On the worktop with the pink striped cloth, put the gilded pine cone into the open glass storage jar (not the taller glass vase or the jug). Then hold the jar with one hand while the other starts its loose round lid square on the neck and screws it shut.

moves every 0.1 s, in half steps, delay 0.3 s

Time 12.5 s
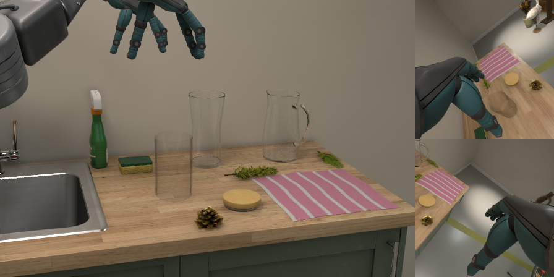C517 R481542519500600500596500526096t515488623i521606624m504606625r487607622e429532435 L459555609499600500404499473096t515512623i521394624m504394625r487393622e360547633

hold
B503500500
B511500500
B522500500
B535500500
B545500500
B555501500
B562501501
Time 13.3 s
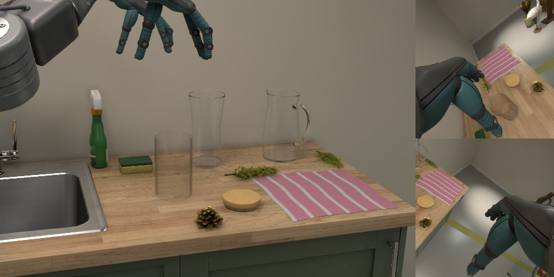C517 R487542521500600500596500526096t515488623i521606624m504606625r487607622e436532437 L466555611499600500404499473096t515512623i521394624m504394625r487393622e368547635

B567500501
B570500500
B572500500
B572500500
B569500501
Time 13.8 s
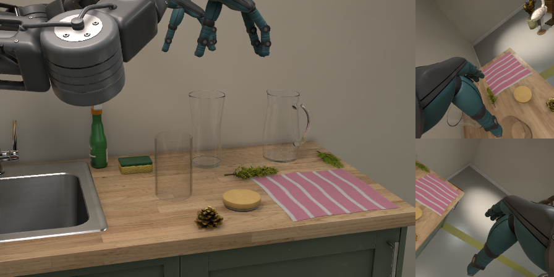C517 R514542529500600500596500527096t515488623i521606624m504606625r487607622e459532444 L492555619500600500404500473096t515512623i521394624m504394625r487393622e390547641

B565501500
B558501500
B550500500
B540500500
B530500500
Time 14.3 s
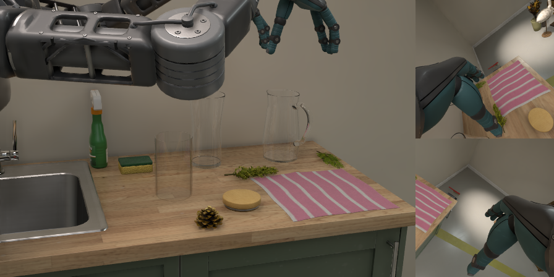C517 R550541540500600500596500527096t515488623i521606624m504606625r487607622e498532455 L529555630499600500404500473096t515512623i521394624m504394625r487393622e430547653

B518500500
hold
hold
hold
hold
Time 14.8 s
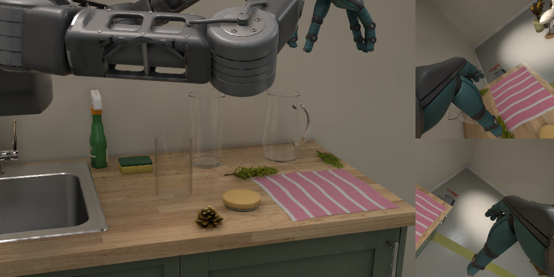C517 R563541544500600500596500527096t515488623i521606624m504606625r487607622e511532459 L542554633499600500404500473096t515512623i521394624m504394625r487393622e443547656

hold
hold
R498502498500502500500 L502504498498500498500
R495504495 L503508496494498497500
R493506491500506500500 L507516493489496493500
R488510487500510500500 L511524491483494490500
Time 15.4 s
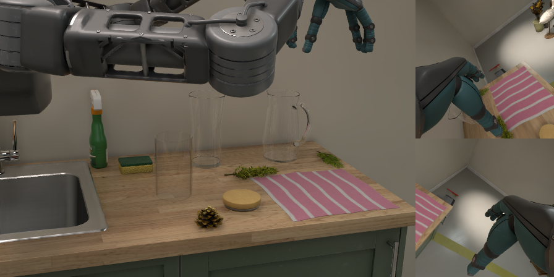C517 R563542544500600500596500527096t515488623i521606624m504606625r487607622e511532459 L541555633499600500404499473096t515512623i521394624m504394625r487393622e442547656

R484514484500512500500 L516532486476494487500
R481516478500514500500 L518540482472492483500
R481518474500516500500 L522544479469490482500
R479518476500518500500 L522546479469490482500
R477518477500518500500 L521546477467490482500
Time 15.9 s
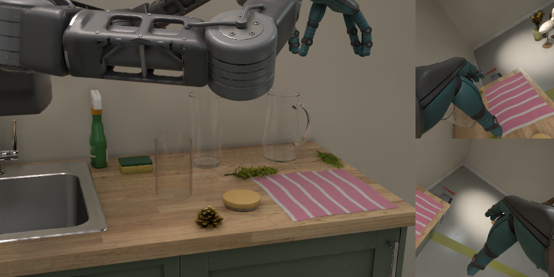C517 R560543541500600500598500521096t515488623i521606624m504606625r487607622e511533457 L544559631506599489405502469096t515512623i521394624m504394625r487393622e440552656

R477518477500518500500 L521546477467490482500
R477520475498516502500 L521548475467490480500
R477520475498518502500e496498482 L519546475469490480500
R471518475500520500500e495488476 L510544468469490482500e470546486
R466518474500524500500e493480475 L501540460469490482500e466544486
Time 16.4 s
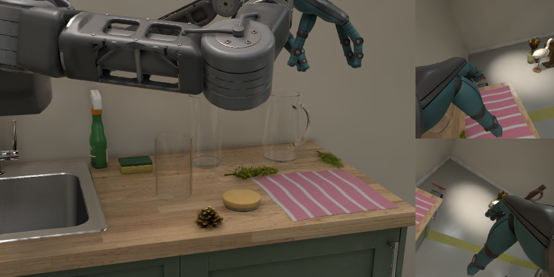C517 R555548535501600500600499506096t515488623i521606624m504606625r487607622e509535452 L550570624523590464409507460096t515512623i521394624m504394625r487393622e435563655

R458520473500528500500e493472475 L488534449469492482500e460546483
R452526472500532502500e495466478 L474534439470492484500
R444524473500534502500e494464483 L465528430472492483500e452560470
R440524471500536502500e494464487 L458528423472492483500e447560460
R438522472500538500500e495462491 L456524421472492483500e443560451
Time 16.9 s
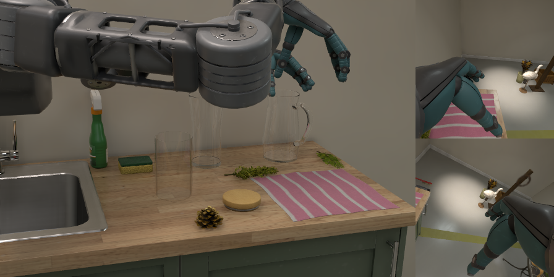C517 R546554528500600500599500484096t515488623i521606624m504606625r487607622e507530445 L551580613542571443414509449096t515512623i521394624m504394625r487393622e425578650

R440530469498538500500e497466494 L453528419472490485500e444568439
R440526471498538502500e496458499 L455526417472490483500e444570426
R438526472500538502500e494446499 L455524419472492483500e441568413
R438526472500540500500e492442501 L455528419472492483500e437564399
R440526469500540500500e493448505 L455526419472492485500e434556389
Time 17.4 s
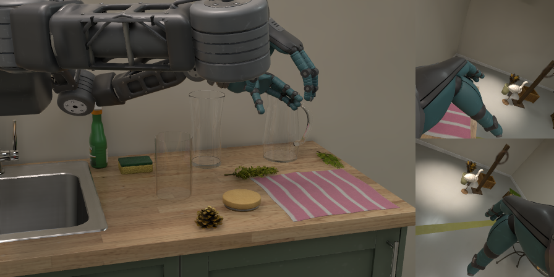C517 R531560521500600500589499454096t515488623i521606624m504606625r487607622e506521442 L541586593555549432420507441096t515512623i521394624m504394625r487393622e411594637

R440524471500538502500e495460505 L455528419474492485500
R442522473500536502500e495468507 L458524423476492485500
R451520476498532500500e497472508 L463522434478494487500
R461516481498526500500e495470511 L471516447480494488500
R474510489500518500500e495474509 L481512464487496492500
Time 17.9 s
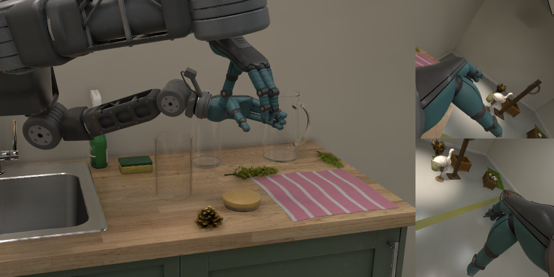C517 R517566514500600500571500430096t515488623i521606624m504606625r487607622e505511443 L531591574564526428425504434096t515512623i521394624m504394625r487393622e398606615

R483508492500510502500e496484502 L489508475491498495500
R492504497e498492500 L495504489
hold
R500500500500500500500
R500500500
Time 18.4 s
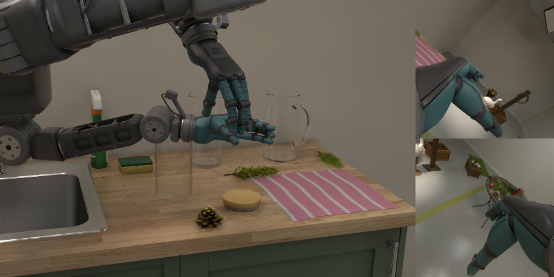C517 R508570510500600500555500417096t515488623i521606624m504606625r487607622e504504444 L525594562569509428428500431096t515512623i521394624m504394625r487393622e387609595

hold
B500500503
B500500511
B501500523
B502500536
B504500549
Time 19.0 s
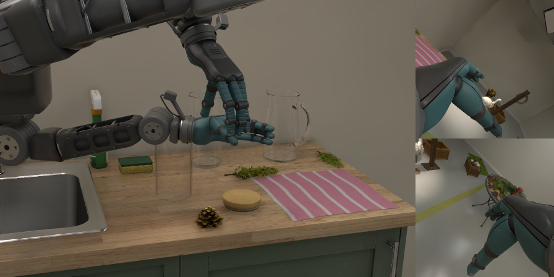C517 R508570510500600500556500417096t515488623i521606624m504606625r487607622e504504445 L524594562569509428428500430096t515512623i521394624m504394625r487393622e387609595

B504500559
B505499568
B505499575
B506499581
B506499583
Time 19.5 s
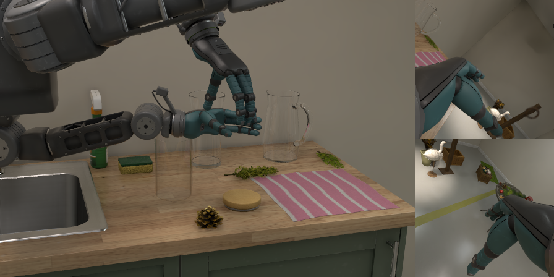C517 R511570527500600500568500427096t515488623i521606624m504606625r487607622e515504459 L519594581579509440440500420096t515512623i521394624m504394625r487393622e379609592

B505498584
B505498582
B505498579
B505498574
B504498567
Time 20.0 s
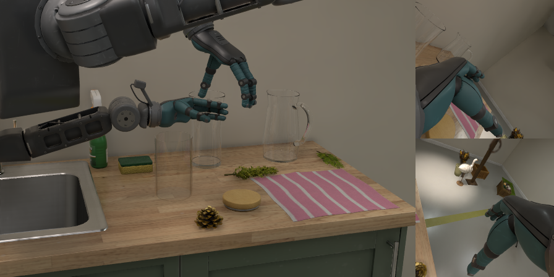C517 R509570560500600500587500451096t515488623i521606624m504606625r487607622e536504500 L501594614594509467467500406096t515512623i521394624m504394625r487393622e363609581

B503498557
B502498546
B502499534
B501499521
B501499509
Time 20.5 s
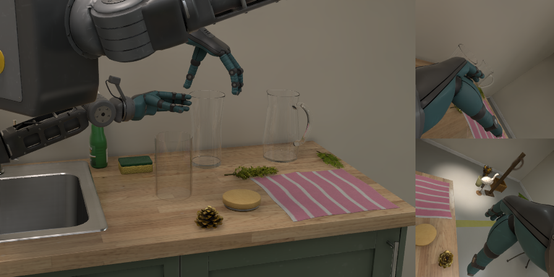C517 R502570582500600500596500471096t515488623i521606624m504606625r487607622e541504529 L482594633599509489488500401096t515512623i521394624m504394625r487393622e355609570

hold
hold
hold
hold
hold
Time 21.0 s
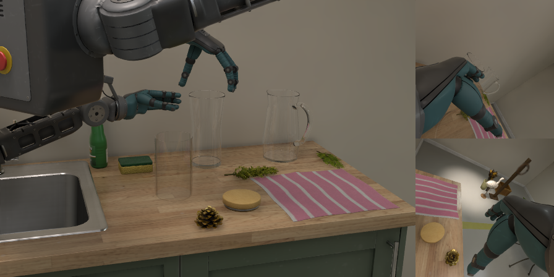C517 R501570586500600500597500475096t515488623i521606624m504606625r487607622e542504535 L479594636599509492492500400096t515512623i521394624m504394625r487393622e354609568

hold
Lt500501499i500498499
Lt500508497i500491496m500495498r500498499
Lt499515492i500485492m500486492r500491495
Lt501520487i500480486m500484489r500485490
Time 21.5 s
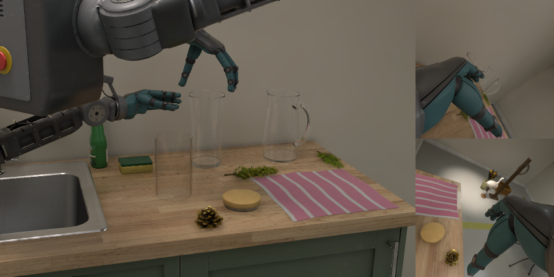C517 R501570586500600500597500475096t515488623i521606624m504606625r487607622e542504534 L479594636599509492492500400096t515512623i521394624m504394625r487393622e354609568

Lt501517486i500482485m500485488r500483488
Lt500510491i500489489
Lm500492494r500492494
Lt499501498r500495495
hold
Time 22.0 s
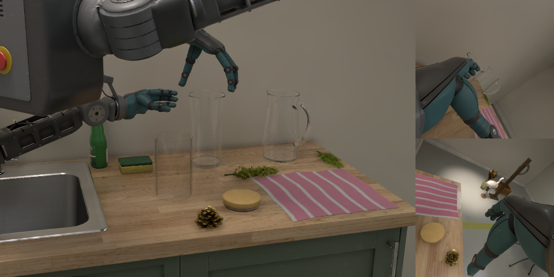C517 R501570586500600500597500475096t515488623i521606624m504606625r487607622e542504534 L479594636599509492492500400096t516534610i521374610m504375613r487376610e354609568

R500504500 L496502499r500498498
R500512498e498494500 L488508498
R499528494e496490502 L471518496
R499544492e493486507 L457526491
R498562488e492488513 L438536488
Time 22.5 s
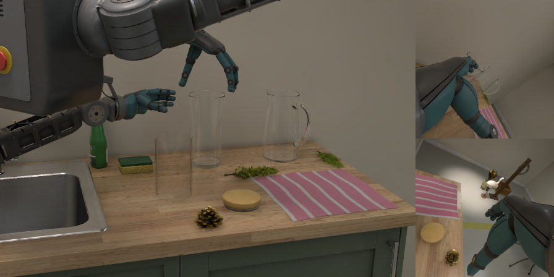C517 R501570586500600500597500475096t515488623i521606624m504606625r487607622e542504534 L479594636599509492492500400096t515536606i521370607m504369608r487369604e354609568

R500576486e494504517 L424546485
R500586484e501526520 L411554485
R500594484e503542524 L407556484
R500596484 L413556485
R500598486 L424558485
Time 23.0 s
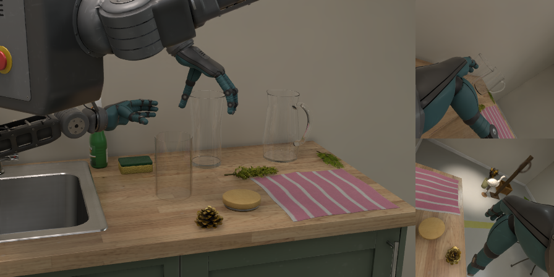C517 R501584583500600500597500475096t515488623i521606624m504606625r487607622e540502537 L465603633599509492492500400096t515536606i521370607m504369608r487369604e342606565

R500596488e503564522 L444560487
R501596492 L462562489
R501590494 L483556494
R502576498 L498550498
R500556500 L506536499
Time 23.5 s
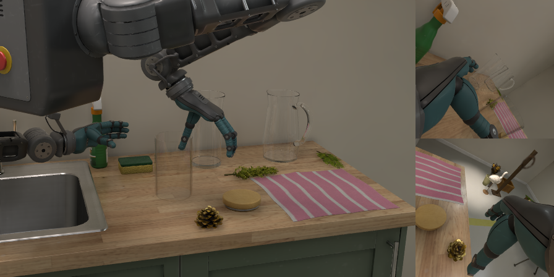C517 R501609580500600500597500475096t515488623i521606624m504606625r487607622e541515543 L446617630599509492492500400096t515536606i521370607m504369608r487369604e324598559

R500538500 L508526499
R500522500 L506514499
hold
hold
hold
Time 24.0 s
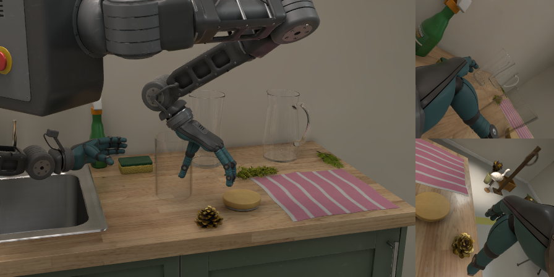C517 R501624579500600500597500475096t515488623i521606624m504606625r487607622e539527548 L445628629599509493492500400096t515536606i521370607m504369608r487369604e326599559

hold
Rr500498500
Ri501500500m501500500r500475500
Ri502500500m502500500r501445484
Ri502500500r502442458
Rr502464447
Rr501490466
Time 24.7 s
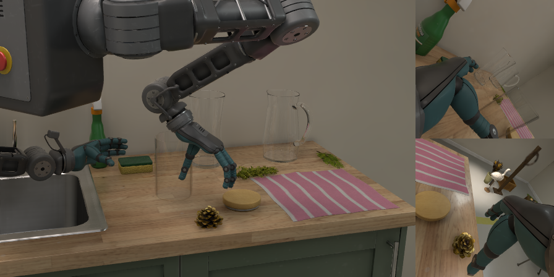C517 R501625580500600500597500475096t515488623i522605624m505606625r487589622e539527548 L446628629599509492492500400096t515536606i521370607m504369608r487369604e326599559

Rr501499485
Rr501499495
R500502500i500497501 L502500500t500495505i500505505m500506505r500505504
R500508502t500510503i500492503m500495501r500500498 L512502498
R501516504t500504501i500497501m500496500r499500500 L524504497i500506505m500506504r500505504
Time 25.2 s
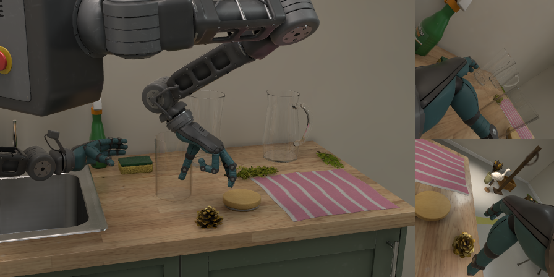C517 R501625580500600500597500475096t515488623i523606624m506606625r490540567e539527548 L446628629599509492492500400096t515536606i521370607m504369608r487369604e326599559

R501528506t500512503i500493502m500493501r500500499 L544506496500498500500t500497503i500504503m500503503r500504504
R501538508t500499500i501503499m500501500r500500501 L558508497
R503544510t500497499m500501499 L566510496i500502501m500501500
R503542512 L562510496t500497501i500504501m500503500
R501534508 L548508498t500499500i500500499m500501500
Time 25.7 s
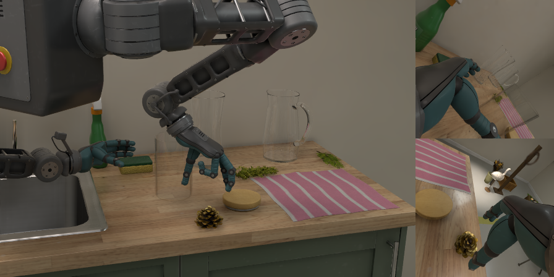C517 R501630581500600500597500475087t515497626i523597627m506601626r490540566e538530550 L453629628599509493493500400096t515530612i521377614m504376615r487376611e333602558

R501522504i500503499 L532504496i500498499m500499500
R500512502 L514502498
L504500499
hold
hold
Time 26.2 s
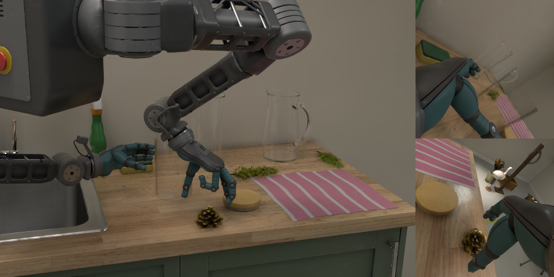C517 R502637582500600500597500475094t515492624i524599626m506602625r490540567e536534552 L464630627599509493493500400096t515528613i521378613m504377615r487377611e342605558

Rt500502500i500502499m500499500 L500500500t500498502i500504503m500504503r500504503
R500504500t500507502m500496501r500500499 L504502499
R500508502t500501500i500501499m500498500 L508502499r500503502
R500510502i501505498 L512502498t500499501m501500500
R500510502e505516491 L512502498t500496502i500504502m500502501
R500510500e504526487 L512502498t500499500i500501500m500500501
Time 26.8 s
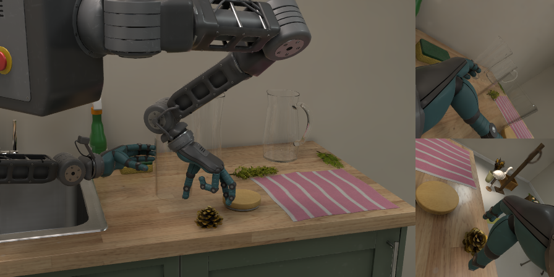C517 R502638583500600500597500475088t515495625i523597627m506600625r490540566e536535552 L464631627599509493493500400096t515527615i521381616m504380617r487380614e343605558

R500510498i500505498e506520487 L510502499t500496502i500503502m500502501
R500510500e501516494 L510502499t500501499i500498499m500499499
R500510502e498510500 L510502499m500500499
R500510500 L512502498
R500510500 L512502498
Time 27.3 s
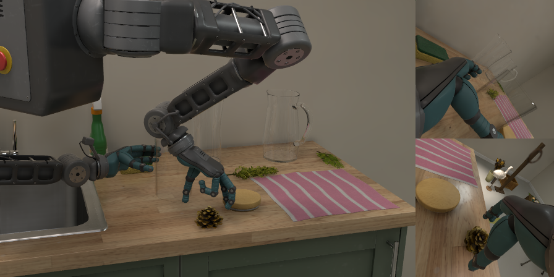C517 R502640583500600500597500475091t515493624i524598627m506600625r490540566e537539551 L467631627599509493493500400096t515523617i521384617m504382618r487381614e346606558

R500510500 L512500498
R500510500 L512500498
R500510500 L512500498
R500510500 L510500501
R500510500 L510500499
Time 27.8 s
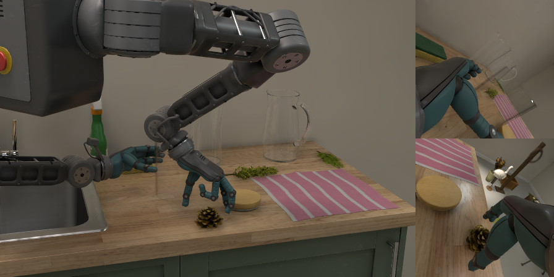C517 R502643583500600500597500475091t515493624i523598627m506600625r490540566e536541551 L470631627599509493493500400096t515525615i521382616m504382617r487381614e348607558

R500510500 L510500499
R500510500 L512500498
R500510500 L512500500
R500510500 L512500500
R500510500 L510500499
